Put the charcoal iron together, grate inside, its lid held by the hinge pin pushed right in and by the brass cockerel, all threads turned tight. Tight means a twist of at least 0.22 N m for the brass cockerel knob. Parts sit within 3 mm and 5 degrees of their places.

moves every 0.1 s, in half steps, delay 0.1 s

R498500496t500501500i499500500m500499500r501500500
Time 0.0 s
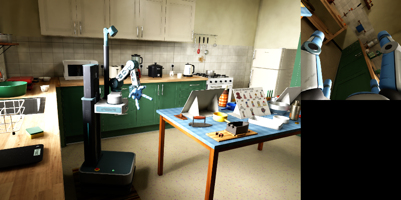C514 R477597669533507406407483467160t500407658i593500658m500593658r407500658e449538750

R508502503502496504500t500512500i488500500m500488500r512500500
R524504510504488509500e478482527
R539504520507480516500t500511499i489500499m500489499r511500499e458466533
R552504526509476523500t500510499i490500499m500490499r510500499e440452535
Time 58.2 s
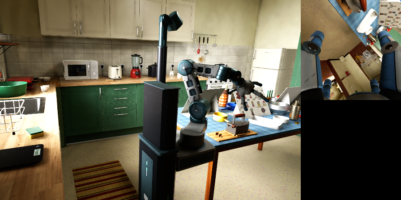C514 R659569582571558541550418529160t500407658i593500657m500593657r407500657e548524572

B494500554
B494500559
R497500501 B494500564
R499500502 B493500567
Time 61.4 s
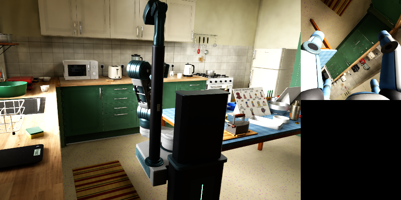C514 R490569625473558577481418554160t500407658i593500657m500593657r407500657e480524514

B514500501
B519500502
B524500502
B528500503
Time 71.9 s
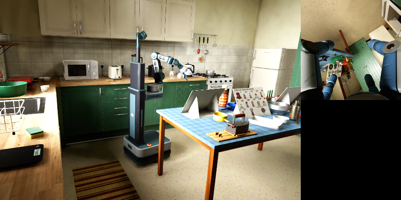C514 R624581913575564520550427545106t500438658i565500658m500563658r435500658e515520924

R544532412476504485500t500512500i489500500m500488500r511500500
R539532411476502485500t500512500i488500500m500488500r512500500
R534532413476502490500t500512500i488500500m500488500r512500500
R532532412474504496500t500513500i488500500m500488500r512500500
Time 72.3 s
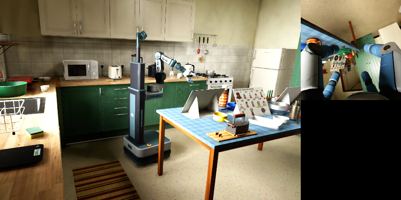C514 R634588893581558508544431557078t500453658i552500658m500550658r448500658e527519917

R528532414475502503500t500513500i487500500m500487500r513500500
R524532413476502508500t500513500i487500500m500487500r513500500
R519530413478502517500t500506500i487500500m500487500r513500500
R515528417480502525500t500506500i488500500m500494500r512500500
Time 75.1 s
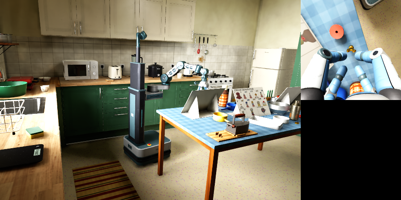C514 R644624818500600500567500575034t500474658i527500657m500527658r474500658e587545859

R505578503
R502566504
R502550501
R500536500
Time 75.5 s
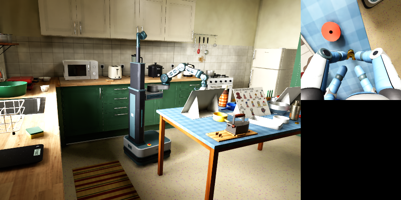C514 R645640818499600500567501575034t500474658i527500657m500527658r474500658e590550858

R499520502
R500506500
hold
hold
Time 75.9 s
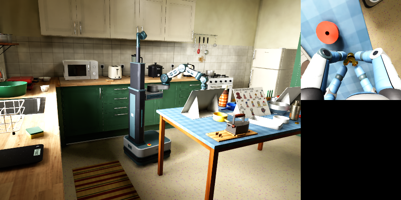C514 R645643818500600499567501575034t500474658i527500657m500527658r474500658e591551858

Rt500505500i495500500m500495500r505500500
hold
Rt500506500i495500500m500494500r505500500
Rt500506500i495500500m500494500r505500500
Rt500506500i495500500m500494500r505500500
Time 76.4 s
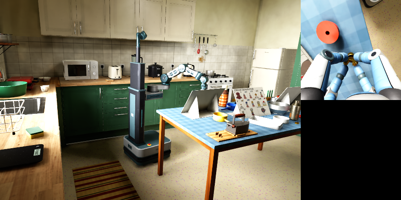C514 R645643818500600499567501575023t500480658i522500658m500521658r478500658e591550858

Rt500506500i495500500m500494500r505500500
Rt500506500i495500500m500494500r505500500
Rt500503499i497500499m500497499r503500499
Rt500506496i492500495m500491495r509500495
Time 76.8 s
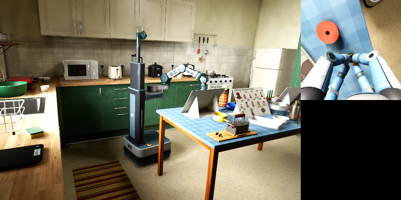C514 R645643818500600499567501575013t500485659i518500658m500517659r482500658e590550858

Rt500509494i487500492m500486491r514500492
R500496500t500510494i485500492m500484491r516500491
R498472503i487500493m500485492r514500492
R497446508499498497500
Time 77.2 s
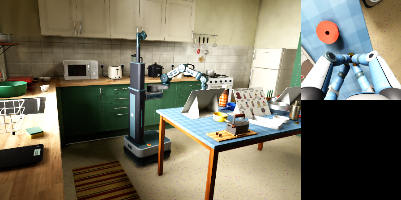C514 R645643818500600499567501575011t500485657i516500656m500515657r484500657e590549858

R496428526497492493500
R493422545496488488500
R488428564494486487500
R487440572493482484500
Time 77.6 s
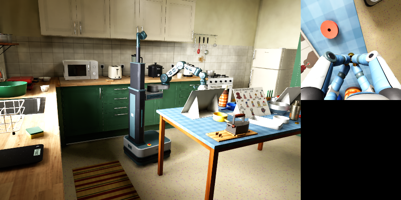C514 R644627825507600497562498579011t500486657i516500656m500515657r484500657e581538868

R487448577493480484500
R486450579493480484500
R487452577493478481500
R487452577494478480500
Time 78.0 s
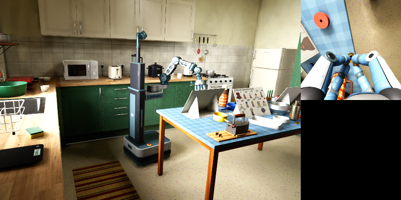C514 R641616842520598493549496587011t500486657i516500656m500515657r484500657e568528884

R485452576494478480500
R485452576492478479500
R487452577493476477500
R486452579495476478500
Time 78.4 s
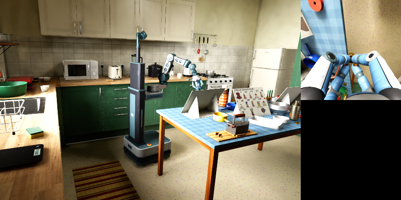C514 R639606858537592493532494594011t500486657i516500656m500515657r484500657e553522898

R485452576495478478500
R488452575493478477500
R488452575495476478500
R487454577495476478500
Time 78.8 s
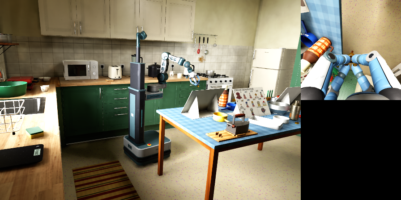C514 R636595875554584497515495599011t500486657i516500656m500515657r484500657e538519909

R486454574497476479500
R485452576497476479500
R488452575498478480500
R488454575497478482500
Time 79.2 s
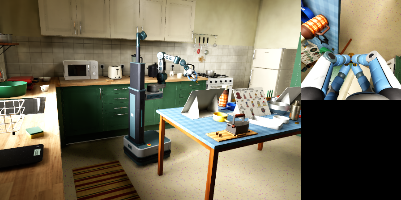C514 R633584892567574505496497600011t500486657i516500656m500515657r484500657e525520917

R489454574499478483500
R490454572500480486500
R490462560500484488500
R492470547500488493500e481498514
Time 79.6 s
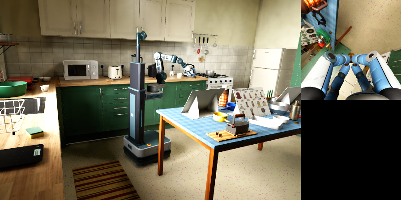C514 R631574908574566515481500598011t500486657i516500656m500515657r484500657e517521921

R497484524
R497496508501496498500
hold
R501500498
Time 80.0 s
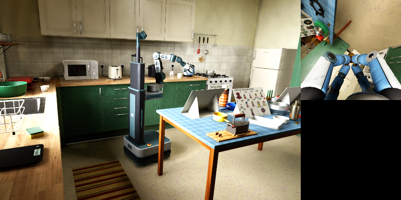C514 R630571913574564518476500597011t500486657i516500656m500515657r484500657e516520922

R500498500
R500490500e498490499
R501474498e498474499
R501458498e500460500
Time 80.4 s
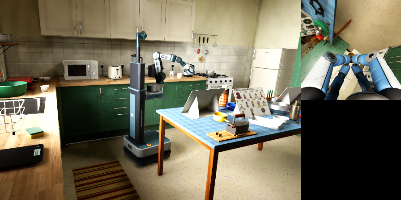C514 R630570913575564518476500597011t500486657i516500656m500515657r484500657e516518922

R500450500e499456502
R499454502e499456502
R500464500e500458500
R501480498e500474500
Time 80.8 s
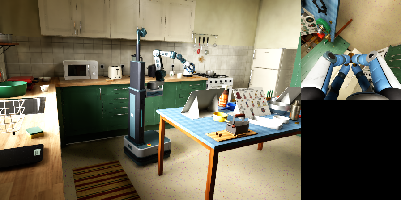C514 R630560913575564518476500597011t500486657i516500656m500515657r484500657e516509922

hold
hold
hold
hold
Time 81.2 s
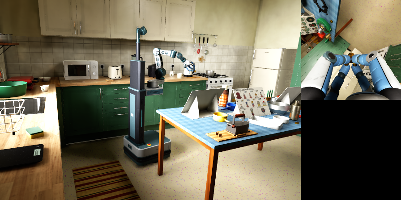C514 R631558913575564518476500597011t500486657i516500656m500515657r484500657e516508922

hold
Ri488500494m499485491 B497500500
B490500500
B481500500
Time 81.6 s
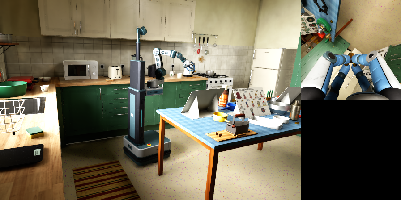C514 R629559912574564518476500597011t500486657i516500656m500515657r484500657e515508921

B472500500
B463500499
B456500499
B450500499
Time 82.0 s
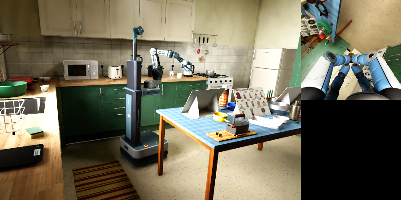C514 R616558903574564518476500597011t500486657i516500656m500515657r484500657e501508912

B444500499
Rm499485492 B439500499
B435500499
B433500500
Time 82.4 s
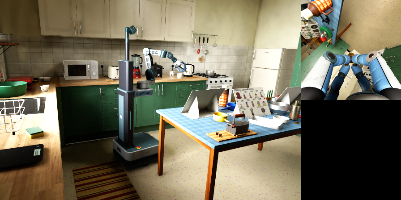C514 R594558888575564518476500597011t500486657i516500656m500515657r484500657e479508898

B433500500
R498502496500500500500 B433500498
B433500499
B436500500
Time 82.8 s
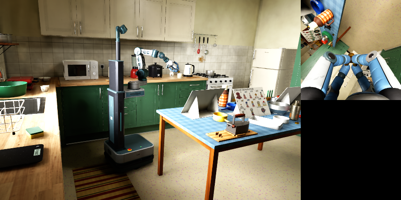C514 R568558871575564518477500597011t500486657i516500656m500515657r484500657e455508881

B441500501
B447500502
B452500503
B459500501
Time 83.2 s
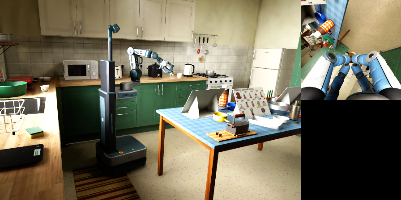C514 R550559857574565518477499597011t500486657i516500656m500515657r484500657e434508868

Rm499485492 B466500499
Rm499485492 B474500498
Rm499485492 B483500498
Rm499485492
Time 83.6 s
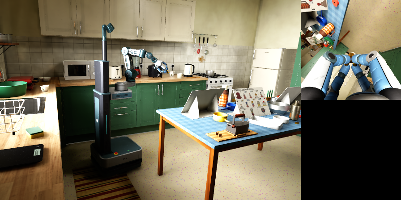C514 R538558851575564518477500597011t500486657i516500656m500515657r484500657e423508862

Rm499485492 B499500498
R501502498m499485492 B501500494
Rm499485492 B501500488
Rm499485492 B500500483
